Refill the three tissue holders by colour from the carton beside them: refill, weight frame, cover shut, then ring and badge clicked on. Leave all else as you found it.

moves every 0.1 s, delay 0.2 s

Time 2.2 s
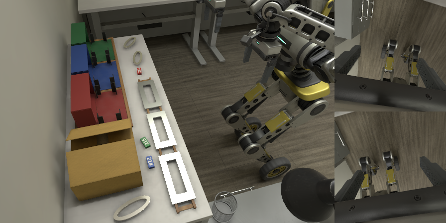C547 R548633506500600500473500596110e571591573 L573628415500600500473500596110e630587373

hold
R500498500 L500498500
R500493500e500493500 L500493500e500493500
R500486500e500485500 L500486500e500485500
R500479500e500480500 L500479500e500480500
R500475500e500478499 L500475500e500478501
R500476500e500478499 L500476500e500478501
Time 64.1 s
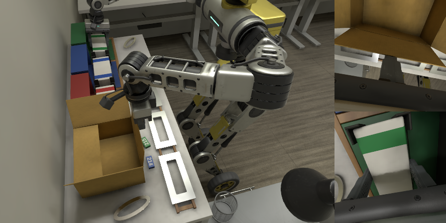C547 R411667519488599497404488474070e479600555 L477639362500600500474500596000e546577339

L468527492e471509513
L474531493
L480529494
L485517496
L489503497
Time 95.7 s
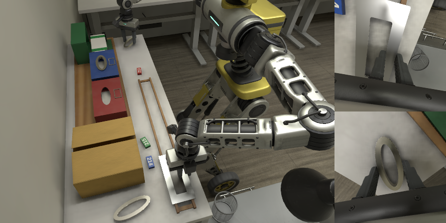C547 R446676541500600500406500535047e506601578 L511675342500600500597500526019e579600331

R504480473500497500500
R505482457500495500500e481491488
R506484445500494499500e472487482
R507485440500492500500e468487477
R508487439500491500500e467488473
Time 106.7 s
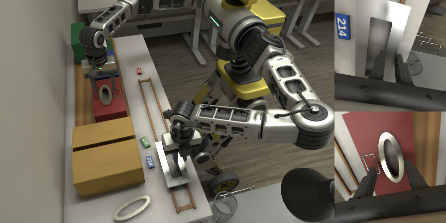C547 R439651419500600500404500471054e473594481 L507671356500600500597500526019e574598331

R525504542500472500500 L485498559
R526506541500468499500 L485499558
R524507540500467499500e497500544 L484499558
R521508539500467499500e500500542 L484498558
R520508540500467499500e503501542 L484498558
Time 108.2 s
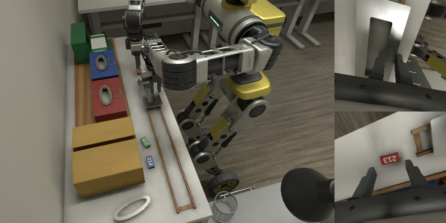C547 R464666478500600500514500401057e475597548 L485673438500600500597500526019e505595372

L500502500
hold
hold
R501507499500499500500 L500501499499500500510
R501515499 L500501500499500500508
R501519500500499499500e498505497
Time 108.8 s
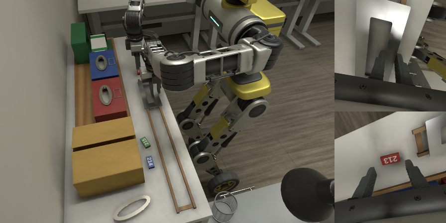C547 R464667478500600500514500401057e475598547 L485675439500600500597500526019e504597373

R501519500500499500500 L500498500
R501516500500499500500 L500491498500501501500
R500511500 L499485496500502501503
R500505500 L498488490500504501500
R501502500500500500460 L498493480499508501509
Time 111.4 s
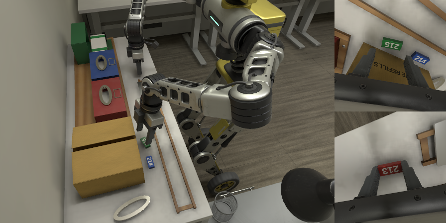C547 R465673477500600500515500401043e474600546 L477669374479597487552499414057e541591338

R500478458501498500500 L501516500
R496475448500497500500e486486452 L500511500500500500500
R491475444500497500500 L500506500
R486476444500496500500 L500502500500500500460
R481479444499496500500 L500500500500500500460
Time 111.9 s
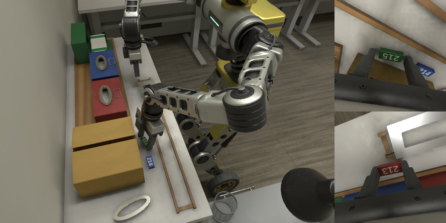C547 R464662456500600501519501402043e468595530 L477676374479597488551500414057e540593338

R477482446499497501500 L500500500500500500460
R477486451499498501500 L500500500500500500490
R479490458499498501500e508497455 L500500500500500500490
R484497470 L500500501500500500490
R489502481500499501500
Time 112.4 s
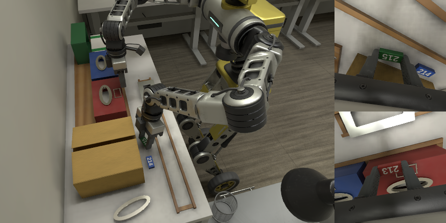C547 R453652427501600500525500403043e467593499 L477676374479597488551500414043e539594338

R494504491 L500500500
hold
hold
hold
hold
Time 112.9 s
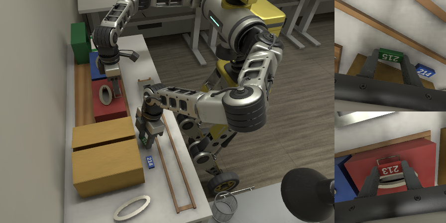C547 R449652419500600500526500403043e470593488 L477676374479597488551500414043e539594338

hold
R499507501
R499513502
R500513502
R500511501
R500512500
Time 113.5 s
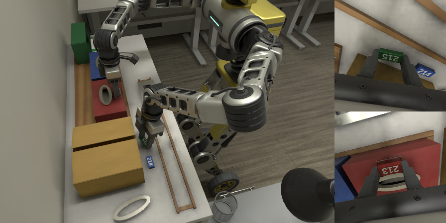C547 R449655420500600500526500403043e470595488 L477676374479597488551500414043e539594338

R500515500
R500521500
R499526500500500499500
R499527500
hold
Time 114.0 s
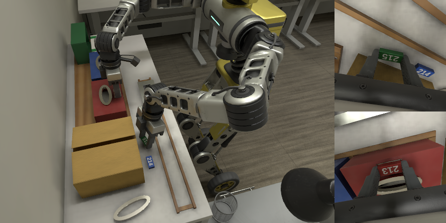C547 R449657420499600500526500403043e470597488 L478676374478597487551500414043e539593338

hold
R499524500
R499516500
R499506500
R499500500e500497500
R499496500e501493500
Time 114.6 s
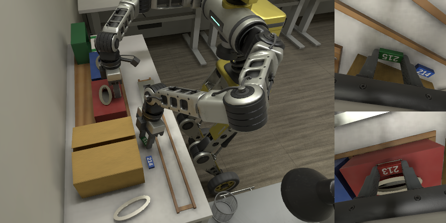C547 R449657420500600500526500403043e470597489 L477676374479597487551500414043e539594338

R500496500e500496498
hold
R500498500
hold
hold
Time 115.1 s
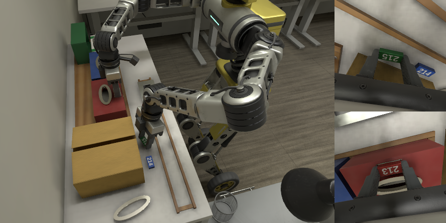C547 R449656420501600500526500403043e470596489 L477676374479597488551500414043e539593338

R499500500
R499502500500500501510
R500502500500500501507
hold
R500501500
R500499500
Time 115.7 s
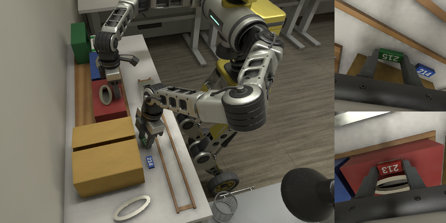C547 R449657420500600500526500403050e470596488 L477676374479597488551500414043e539593338

R501491500
R502482501
R507484504500504500500
R513491507500508500495
R518498509500516500500
R521502511500523500492e497494515
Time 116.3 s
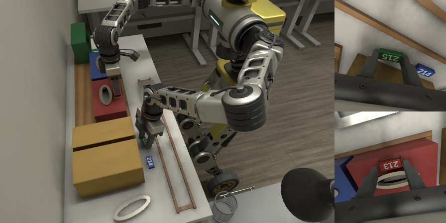C547 R450651421500600500523500403050e470593490 L477676374479597488551500414043e539593338

R523506512500529500500e498493515
R524508513500533499496
R524508513500535499500
R523508512500535499495
R522509511501535500500
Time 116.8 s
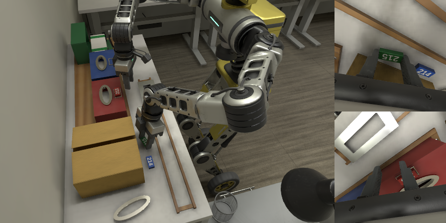C547 R463653427500600499471499404036e468590500 L477676374479597488551500414043e539594338

R522509511501535500500e499497508
R522509512500534499500e500494507
R523510513500534499500
R523511512500531500500
R521512511500526500500
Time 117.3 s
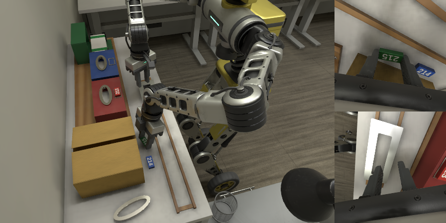C547 R475658433500600500422500437031e467589504 L477676374479597488551500414043e539593338

R516512508500518499500
R511511506500510499500
R505507503
R502502501500501500500
hold
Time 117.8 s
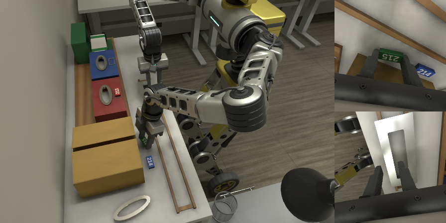C547 R485664439500600500404500474031e467590506 L477676374479597488551500414043e539594338

hold
R499507499
R499515499
R499519500501500500500
R499518500501500501500
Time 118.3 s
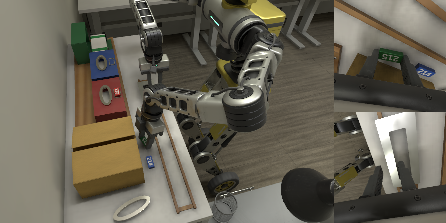C547 R485667439500600499403500475031e467592506 L477676374479597488551500414043e539594338

R500515500
R500511500
R500506500
hold
hold
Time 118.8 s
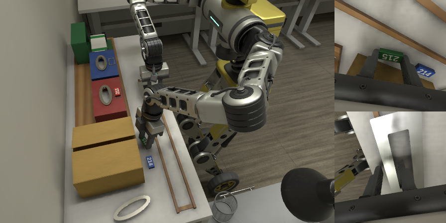C547 R485675439500600500403500475031e466596504 L477676374479597488551500414043e539594338

R500500500500500500469
hold
hold
hold
hold
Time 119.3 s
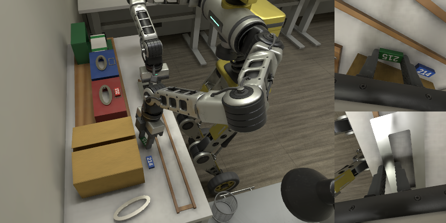C547 R485675439500600500403500475019e466597504 L477676374479597488551500414043e539594338

hold
R500488500e501489500
R499475501
R495466506
R490463513
R481468524
R472477534
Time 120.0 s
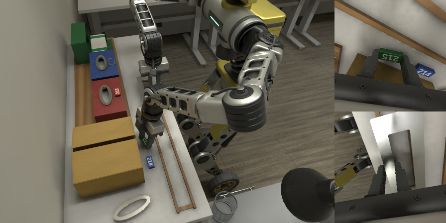C547 R483663441500600500403500475019e467588510 L477676374479597488551500414043e539593338

R465486542e506494547
R462492546e509498548
R461494548e512501547
R460495549e514504544
R460495548e515503538
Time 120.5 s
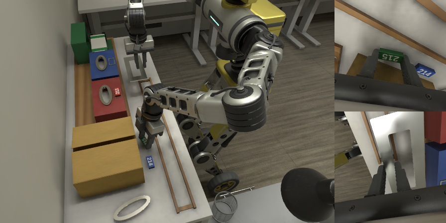C547 R468654459500600500403500474019e470586530 L477676374479597488551500414043e539593338

R460496548
R460496548
R460496549
R460495548501499501500
R461495548e508501512
